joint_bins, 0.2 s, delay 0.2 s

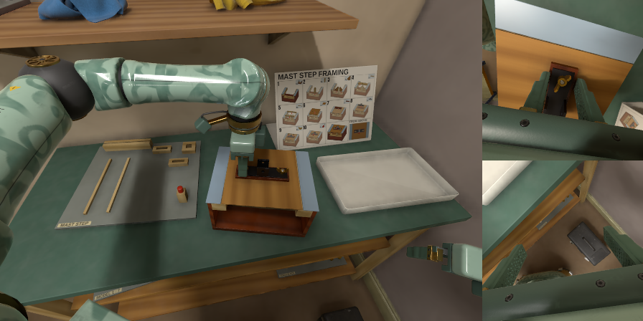R joints 34 68 -39 132 76 -94 82, 442 -311 103, 42 1 -91, 0 -100 -1, 110. L joints 100 34 -93 100 123 -105 25, 499 143 167, 0 0 -100, 96 28 0, 36. Torso joints 283. Base. Head 20 46. Camera 164 27 551, 65 24 -72, 34 -94 0

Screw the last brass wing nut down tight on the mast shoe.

128 128 128 128 128 128 128 255 138 128 114 130 129 142 207 84 128 128 128 128 128 128
